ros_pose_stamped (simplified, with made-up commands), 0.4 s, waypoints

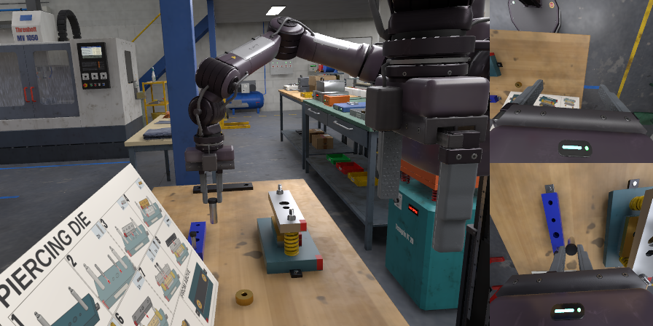R 553 -115 133, 1 0 -100, -100 0 -1, 23. L 337 408 296, 0 -1 -100, 3 100 -1, 110. Base. Camera 508 730 431, -4 -97 -25, -100 5 -4
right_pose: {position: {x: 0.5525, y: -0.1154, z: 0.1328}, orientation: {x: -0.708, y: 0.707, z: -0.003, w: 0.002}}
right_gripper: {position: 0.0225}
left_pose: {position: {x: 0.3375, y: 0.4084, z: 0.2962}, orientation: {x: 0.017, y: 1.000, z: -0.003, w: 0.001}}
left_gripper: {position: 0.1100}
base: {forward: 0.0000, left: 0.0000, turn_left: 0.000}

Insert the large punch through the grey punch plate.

right_pose: {position: {x: 0.3983, y: -0.1123, z: 0.1910}, orientation: {x: -0.708, y: 0.707, z: 0.000, w: 0.000}}
right_gripper: {position: 0.0001}
left_pose: {position: {x: 0.3368, y: 0.4083, z: 0.2965}, orientation: {x: 0.017, y: 1.000, z: -0.003, w: 0.002}}
base: {forward: 0.0001, left: 0.0000, turn_left: 0.000}
